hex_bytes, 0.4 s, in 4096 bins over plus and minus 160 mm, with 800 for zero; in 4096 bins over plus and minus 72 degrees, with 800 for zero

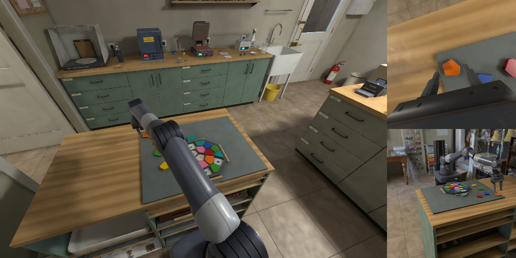R -300 620 680, -8 96 26, 95 0 31, 58. Base. Camera 1532, 0 66 75, 100 0 0

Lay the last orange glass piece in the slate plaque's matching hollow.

8007F882980080080078A800800800
